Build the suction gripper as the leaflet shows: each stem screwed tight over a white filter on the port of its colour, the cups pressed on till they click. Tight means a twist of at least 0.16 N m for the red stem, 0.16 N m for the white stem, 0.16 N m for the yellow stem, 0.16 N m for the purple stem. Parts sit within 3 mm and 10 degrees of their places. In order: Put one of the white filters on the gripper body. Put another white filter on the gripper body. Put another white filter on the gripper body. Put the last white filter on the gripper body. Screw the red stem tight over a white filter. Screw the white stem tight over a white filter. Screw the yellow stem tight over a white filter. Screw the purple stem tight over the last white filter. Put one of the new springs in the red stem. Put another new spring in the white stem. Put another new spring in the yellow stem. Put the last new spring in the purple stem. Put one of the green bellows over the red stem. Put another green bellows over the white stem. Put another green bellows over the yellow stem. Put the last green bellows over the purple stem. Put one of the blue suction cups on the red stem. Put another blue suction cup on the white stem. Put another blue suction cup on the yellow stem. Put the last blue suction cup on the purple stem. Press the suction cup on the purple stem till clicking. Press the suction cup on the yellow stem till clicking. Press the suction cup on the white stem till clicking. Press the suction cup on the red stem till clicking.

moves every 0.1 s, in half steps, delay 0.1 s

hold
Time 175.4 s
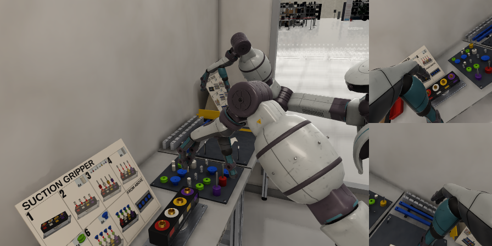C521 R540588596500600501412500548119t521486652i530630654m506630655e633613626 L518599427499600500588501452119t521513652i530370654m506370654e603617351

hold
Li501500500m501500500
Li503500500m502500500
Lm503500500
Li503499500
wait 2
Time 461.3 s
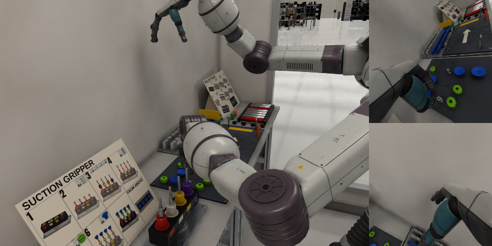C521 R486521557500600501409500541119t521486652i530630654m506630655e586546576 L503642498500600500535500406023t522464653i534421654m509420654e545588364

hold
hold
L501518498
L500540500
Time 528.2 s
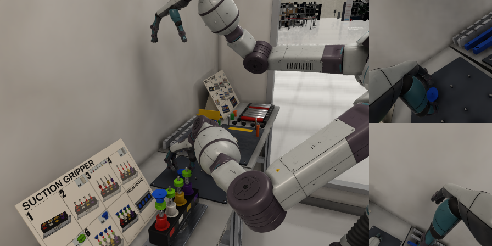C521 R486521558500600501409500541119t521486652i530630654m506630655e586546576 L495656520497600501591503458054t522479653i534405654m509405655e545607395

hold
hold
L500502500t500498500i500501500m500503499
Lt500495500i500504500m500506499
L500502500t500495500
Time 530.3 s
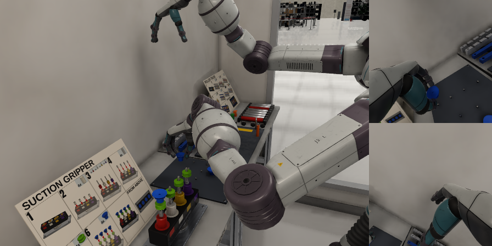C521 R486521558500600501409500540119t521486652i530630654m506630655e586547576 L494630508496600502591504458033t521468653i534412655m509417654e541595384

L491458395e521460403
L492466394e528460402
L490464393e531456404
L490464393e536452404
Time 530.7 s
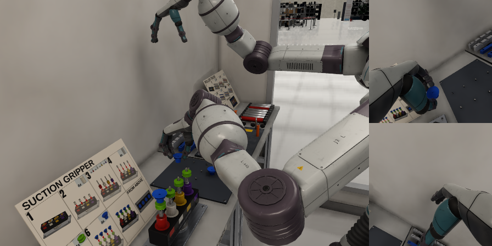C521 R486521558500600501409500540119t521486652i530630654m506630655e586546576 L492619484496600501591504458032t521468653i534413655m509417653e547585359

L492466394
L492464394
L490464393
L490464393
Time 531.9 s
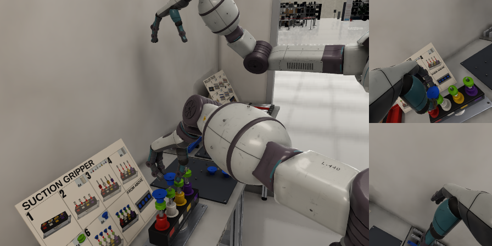C521 R486521558500600501409500541119t521486652i530630654m506630655e586546576 L488610435496600501591504458033t522469653i534413655m509418654e570562322

hold
L498502495507500495500
L495506488512500490500
L495512488509500491500
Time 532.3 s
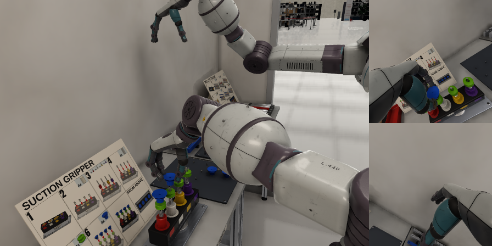C521 R486521558500600501409500541119t521486652i530630654m506630655e586546576 L488610435498600503591503458034t522469653i534412655m509417654e570561322

L496516494505500494500
L498516499
L500514500t501493499i499506499m500501500
L502510501t500498500i500502500
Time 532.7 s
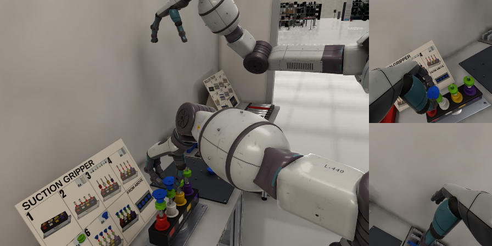C521 R486521557500600501409500541119t521486652i530630654m506630655e586546576 L487613434503600507591501458034t522469653i534412655m509417654e571561321

Lt500501500i500499500m500499500
hold
Li500499500m500499500
Lt500501500i500499500m500499500
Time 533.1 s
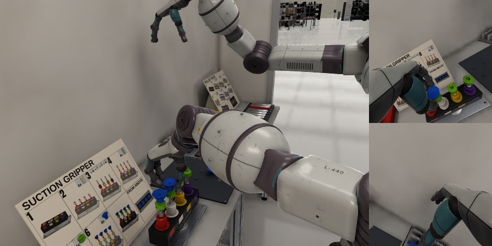C521 R486521558500600501409500541119t521486652i530630654m506630655e586546576 L487615434503600507591501459037t521471654i534411655m509416654e572561321

Lt500503500i500497500m500496500
Lt500508500i500493500m500491500
Lm500491500
Li500497499
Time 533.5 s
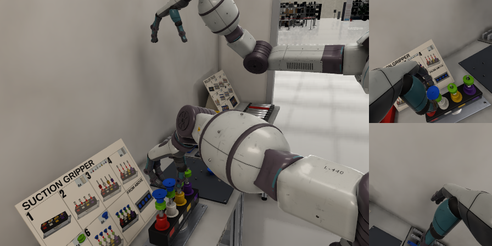C521 R486521558500600501409500541119t521486652i530630654m506630655e586546576 L487615434503600507591501458044t521474654i534407655m509412654e572561321

Lt500501499i500501499
hold
hold
hold
L501480503e498492499
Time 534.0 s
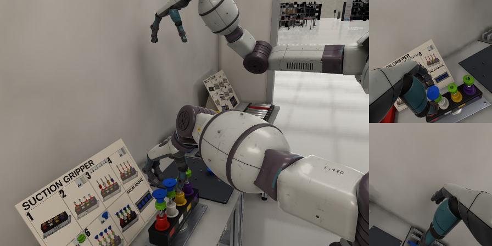C521 R486521558500600501409500541119t521486652i530630654m506630655e586546576 L487615434503600507591501458052t521478653i534405654m509406654e572561321

L504462511500502500500t500501500m500499500e492488503
L515464537499506502500
L530484566499510502500
L537506587499514502500
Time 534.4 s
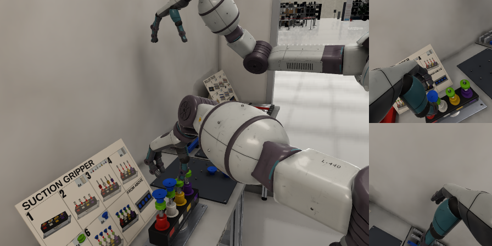C521 R486521557500600501409500541119t521486652i530630654m506630655e586546576 L490609439502600507590501456053t521479653i534405654m509405654e570560322

L540524595497516501500
L544536597497516501500
L546534596499516502500
L545536595499516502500
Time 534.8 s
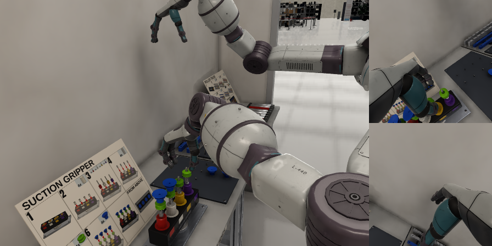C521 R486521558500600501409500541119t521486652i530630654m506630655e586546576 L500615461502600506583502445053t521479653i534405654m509405654e560573335

L545536595499516502500e464548565
L546536596498518504500e465544567
L545534595498518504500
L545538595499516502500
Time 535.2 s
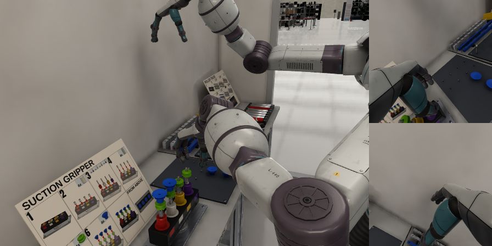C521 R486520557500600501409500541119t521486652i530630654m506630655e586546576 L508621479500600504577502436053t521479653i534405654m509405654e554581346

L544536597499516502500
L544536597501516503500
L545534595501516503500e479540579
L545536594498516504500e480536582
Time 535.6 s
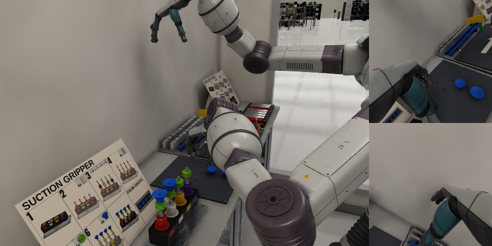C521 R486521558500600501409500541119t521486652i530630654m506630655e586546576 L517629499500600504569503428053t521479653i534405654m509405654e548592362

L545534594498516504500e484536583
L542534587501514503500e490536575
L535532575501512503500
L523534549501508503500
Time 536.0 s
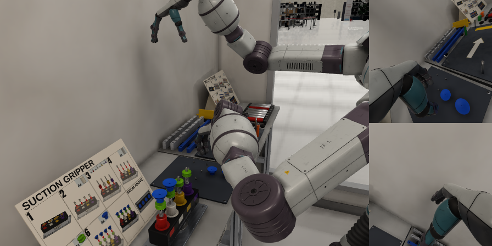C521 R486521558500600501409500541119t521486652i530630654m506630655e586546576 L526636518498600503561503421053t521479653i534405654m509405654e545599380

L511532523502504501500
L504522506
hold
hold
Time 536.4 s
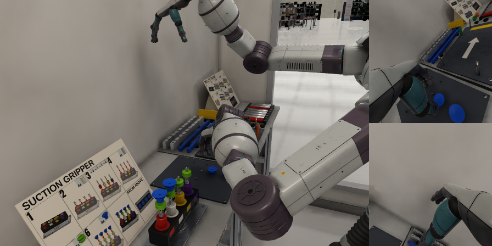C521 R486521557500600501409500541119t521486652i530630654m506630655e586546576 L528642523497600503558504419053t521479653i534405654m509405654e545604386

hold
L500520500
L501540498
L502556496
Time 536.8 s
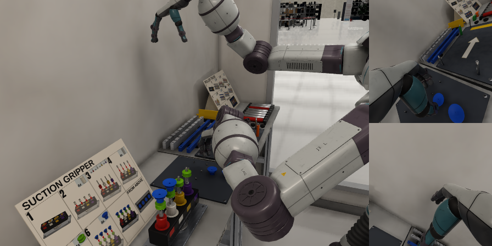C521 R486521558500600501409500541119t521486652i530630654m506630655e586546576 L528644523498600503558504419053t521479653i534405654m509405654e546604385

L500556500
L500548500
L502534501
L500516500
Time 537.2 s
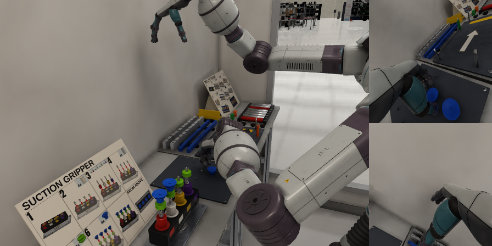C521 R486521557500600501409500541119t521486652i530630654m506630655e586546576 L528655523498600503558504419053t521479653i534405654m509405654e549609385

hold
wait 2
L500502500t500497500i500503500m500503500
L500504500t500495500i500504500m500504500
Li500504500m500504500
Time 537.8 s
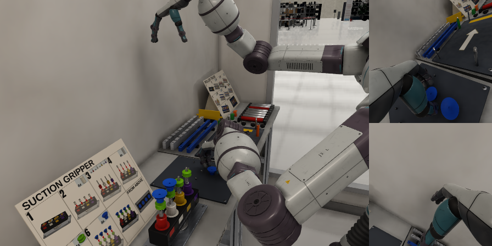C521 R486521558500600501409500541119t521486652i530630654m506630655e586546576 L528656523497600503558504419052t521479653i534406654m509406654e550610385

Lt500496500i500504500m500504500
Lt500497500i500504500m500504500
Lt500497500i500504500m500504500
Lt500497500i500504500m500504500
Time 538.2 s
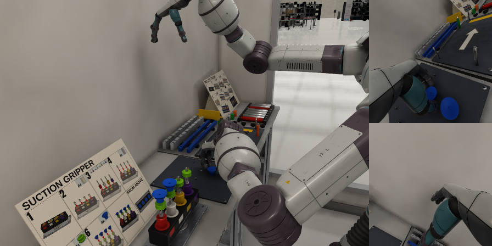C521 R486521558500600501409500541119t521486652i530630654m506630655e586546576 L528657523497600503558504419042t521473653i534411654m509411654e550610385

Lt500497500i500504500m500504500
Lt500502500i500504500m500499500
L500496500t500498500i499500500m500501500
L499480497t500494499i499500500m500502499e490484497
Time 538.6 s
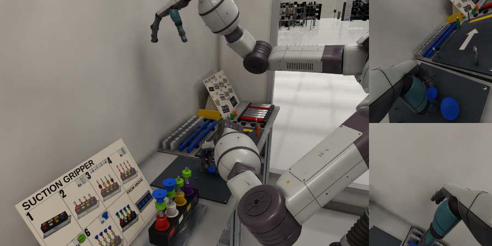C521 R486521558500600501409500541119t521486652i530630654m506630655e586546576 L528656523497600503558504419039t521474653i534415654m509413654e550610385

L496458494t501492499
L490438480500496500500t500495499
L484430461498492499500i500502499
L472432439498488499500
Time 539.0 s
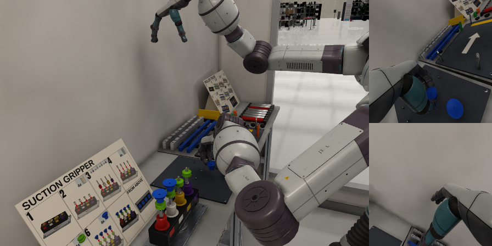C521 R486521558500600501409500541119t521486652i530630654m506630655e586546576 L526645519497600503561504421037t522471653i533414654m509414654e547604381

L465438425501486498500t500495499i500503499m500503499
L461444416500484500500t500494499e502454432
L461444416500482500500t500493499m500504499e502452432
L460442418498482499500i500504500e506452434
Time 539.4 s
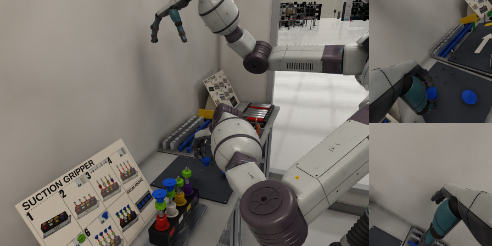C521 R486521557500600501409500540119t521486652i530630654m506630655e586546576 L520634504497600503568505427036t522470653i534415654m509414654e547598371

L463446417498482499500t500493499m500504499e511454436
L460444418498482499500t500493499m500505499
L461446416498484499500t500492499i499504499
L461446416498484499500i499504499
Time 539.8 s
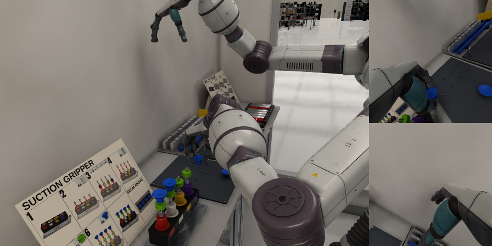C521 R486521558500600501409500541119t521486652i530630654m506630655e586546576 L512622487497600502577504436034t521470653i534416654m509415654e550588357

L459444415500482500500
L461444416500482500500
L461444416500482500500
L461446416498482499500e524446447
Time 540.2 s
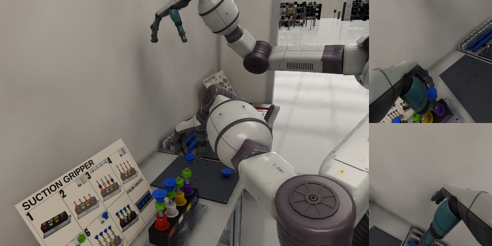C521 R486521557500600501409500540119t521486652i530630654m506630655e586546576 L502609467496600503585504448033t521469653i533416654m509415654e555576341

L461454416498484499500e525448450
L466486428498486499500e528464456
L475520443500488500500
L483536467
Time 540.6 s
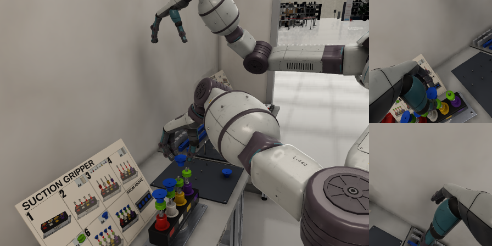C521 R486521558500600501409500541119t521486652i530630654m506630655e586547576 L496605453497600502590504456035t521471653i533416654m509415654e560569333

L494538486
L500524500
hold
hold
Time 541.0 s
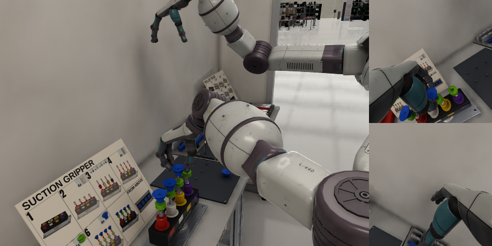C521 R486521558500600501409500541119t521486652i530630654m506630655e586546576 L495611450497600502591504458036t521471653i534415654m509415654e563568330

L500500500
hold
L497506501t501490498
L497512501
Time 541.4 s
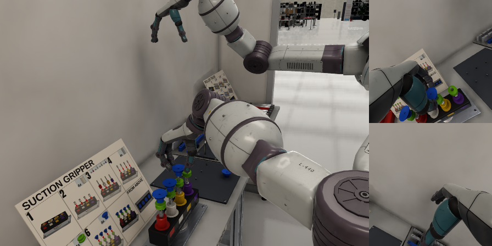C521 R486521557500600501409500541119t521486652i530630654m506630655e586546576 L495611450496600502591504458036t521471653i534415654m509415654e563568330

L499514502
L500514500500498500500
L500514500
L500514500t501492498i500503499m500504499
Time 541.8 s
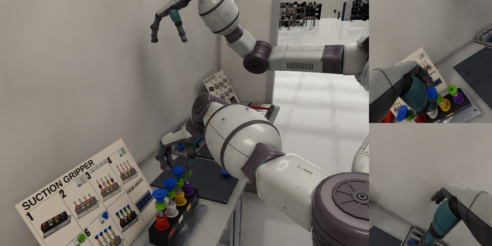C521 R486521558500600501409500541119t521486652i530630654m506630655e586546576 L494613450496600502591504459036t521471653i534415654m509415654e563569331

L500510500t500497500i500501500m500501500
Lt500501500i500499500m500499500
hold
Lt500501500i500499500m500499500
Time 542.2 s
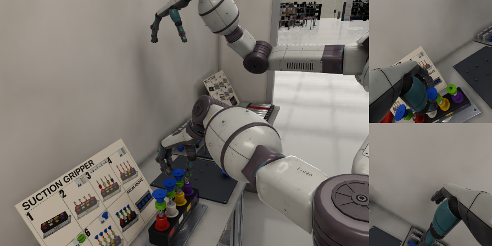C521 R486521558500600501409500541119t521486652i530630654m506630655e586546576 L494615450497600502591504459038t521473653i534414654m509414655e563570331

Li500499500m500499500
Lt500503500i500497500m500497500
Lt500507500i500493500m500493500
Lt500505500
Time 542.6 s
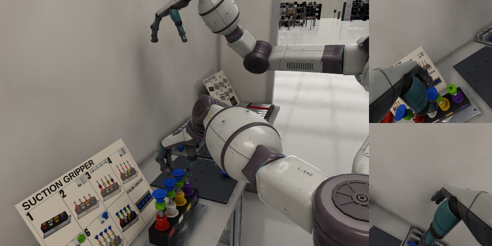C521 R486521558500600501409500541119t521486652i530630654m506630655e586546576 L494615450496600502591504459042t521475653i534412654m509411655e563570331

Li500495500
hold
hold
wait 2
L501482503
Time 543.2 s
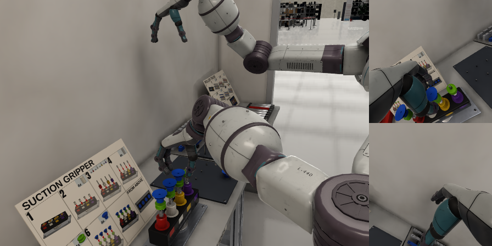C521 R486521558500600501409500541119t521486652i530630654m506630655e586546576 L494615450496600502591504459052t521479653i534406655m509406655e563570331

L506464510i500499500m500499500
L524464532
L542484556m500499500
L553510573
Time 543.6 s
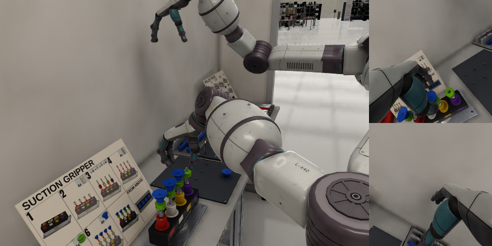C521 R486521557500600501409500541119t521486652i530630654m506630655e586546576 L498609454496600502591504459053t521479653i534405655m509405655e561570332

L558530582e465544558
L560540583
L558540582
L561540581
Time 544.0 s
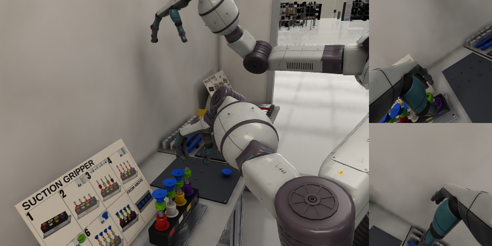C521 R486521558500600501409500541119t521486652i530630654m506630655e586546576 L510615471496600502591504459054t521479653i534405655m509405655e554579344

L562540582
L562540582e476554582
L561540584e478552585
L560540583e484552588
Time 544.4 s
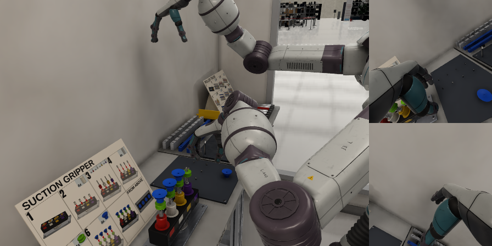C521 R486521558500600501409500541119t521486652i530630654m506630655e586546576 L524625490497600502591504459054t521479653i534405655m509405655e548594365

L561540581e489552590
L561540581e494552590
L561540581e499550593
L555536574499502502500
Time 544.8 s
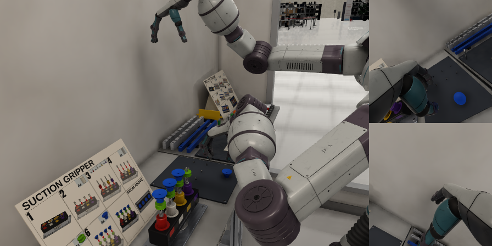C521 R486521557500600501409500541119t521486652i530630654m506630655e586546576 L537633508497600502591504459054t521479653i534405655m509405655e547605384

L547536563
L532536540500500500500
L515534519
L505520504
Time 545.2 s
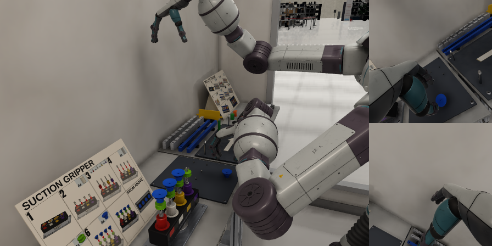C521 R486521558500600501409500541119t521486652i530630654m506630655e586546576 L544640517496600501591504459054t521479653i534405655m509405655e548611394

hold
hold
hold
L500520500
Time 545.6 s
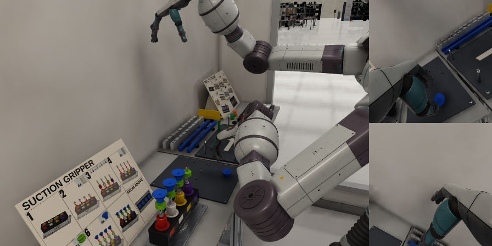C521 R486521557500600501409500541119t521486652i530630654m506630655e586546576 L544641517496600502591504459054t521479653i534405655m509405655e549612394

L500542500e508508493
L500558500e512512490
L500558500
L501550498
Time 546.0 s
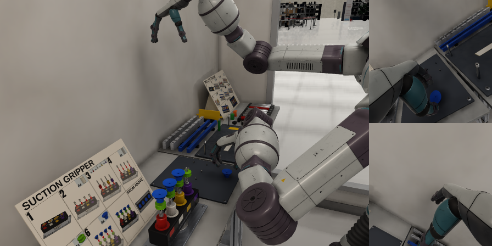C521 R486521558500600501409500541119t521486652i530630654m506630655e586547576 L544650517496600501591504459054t521479653i534405655m509405655e550614393

L501534498
L500516500
hold
hold
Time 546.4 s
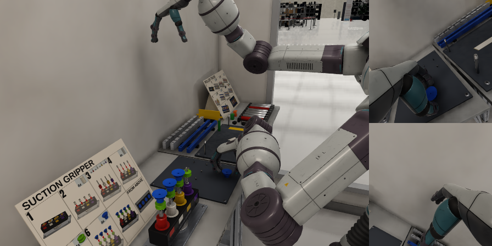C521 R486521558500600501409500541119t521486652i530630654m506630655e586546576 L544657517496600501591504459054t521479653i534405655m509405655e553617391

hold
L500502500t500496500i500503500m500504500
Lt500494500i500505500m500505500
L500502500m500505500
Lt500495500i500505500m500505500
Lt500496500i500505500m500505500
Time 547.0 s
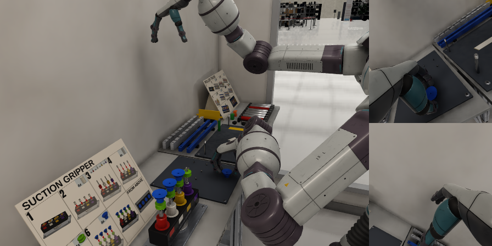C521 R486521558500600501409500541119t521486652i530630654m506630655e586546576 L544657517496600502591504459044t521474653i534410655m509410655e553617391

Lt500496500i500505500m500505500
Lt500501500i500505500m500501500
Lt500497499i499501500m500501499
Lt501493498i499501499m500503498
